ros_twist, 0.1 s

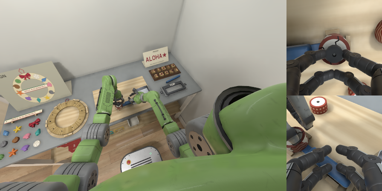R 545 -79 62, 55 47 -69, 65 -76 0, 6, tips 18 -11 147, 18 11 146, -18 10 147, -18 -12 147. L 549 34 61, 0 0 -100, 10 99 0, 22, tips 19 19 146, 18 -19 146, -18 -5 140, -18 5 140. Base. Camera 97 -23 818, 50 -17 -85, -33 -94 0

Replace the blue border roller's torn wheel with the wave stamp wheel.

right_twist: {linear: {x: 0.000, y: 0.000, z: 0.000}, angular: {x: 0.00, y: 0.00, z: 0.00}}
right_gripper: {position: 0.006}
right_thumb: {thumb_x: 0.000, thumb_y: 0.000, thumb_z: 0.000}
right_index: {index_x: 0.000, index_y: 0.000, index_z: 0.000}
right_middle: {middle_x: 0.000, middle_y: 0.000, middle_z: 0.000}
right_ring: {ring_x: 0.000, ring_y: 0.000, ring_z: 0.000}
left_twist: {linear: {x: -0.016, y: 0.038, z: 0.001}, angular: {x: 0.01, y: -0.02, z: 2.23}}
left_gripper: {position: 0.007}
left_thumb: {thumb_x: 0.000, thumb_y: 0.000, thumb_z: 0.000}
left_index: {index_x: 0.000, index_y: 0.000, index_z: 0.000}
left_middle: {middle_x: 0.000, middle_y: 0.000, middle_z: 0.000}
left_ring: {ring_x: 0.000, ring_y: 0.000, ring_z: 0.000}
cmd_vel: {linear: {x: 0.000, y: 0.000}, angular: {z: 0.00}}
